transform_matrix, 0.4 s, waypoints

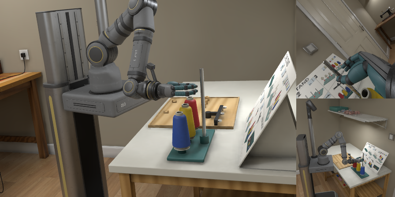R 518 -96 968, 80 61 0, 61 -80 0, 24, tips 13 18 105, 18 54 106, 3 55 106. Base. Camera 1057 -1073 1246, -57 78 -26, 82 57 -9
matrix: -0.003 0.606 0.795 0.518 -0.001 -0.795 0.606 -0.096 1.000 0.001 0.003 0.968; gripper: 0.024; thumb: 0.013 0.018 0.105; index: 0.018 0.054 0.106; middle: 0.003 0.055 0.106
base: 0.000 0.000 0.000

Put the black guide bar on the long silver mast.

matrix: 0.041 0.736 0.676 0.467 0.047 -0.677 0.735 -0.087 0.998 0.002 -0.062 0.976; gripper: 0.076; thumb: 0.013 -0.009 0.104; index: 0.018 0.085 0.106; middle: 0.003 0.084 0.105
